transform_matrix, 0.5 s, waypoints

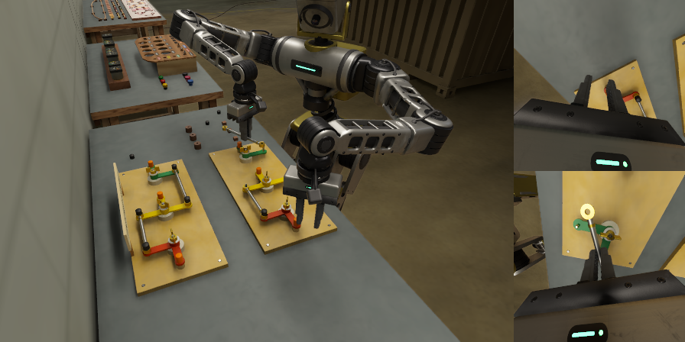R 316 -72 944, 0 -1 -100, 100 2 0, 7. L 521 319 967, 1 0 -100, 38 -92 0, 28. Base. Camera 1008 621 1496, -60 -56 -58, -68 74 -1
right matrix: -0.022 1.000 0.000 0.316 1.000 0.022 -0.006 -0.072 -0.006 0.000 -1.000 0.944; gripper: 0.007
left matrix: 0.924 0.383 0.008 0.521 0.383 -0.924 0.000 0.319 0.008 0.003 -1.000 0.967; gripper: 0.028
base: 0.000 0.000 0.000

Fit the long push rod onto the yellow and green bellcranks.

right matrix: 0.339 0.941 0.002 0.323 0.941 -0.339 0.002 0.039 0.002 0.001 -1.000 0.945; gripper: 0.000
left matrix: 0.924 0.383 0.008 0.521 0.383 -0.924 -0.001 0.319 0.007 0.004 -1.000 0.966
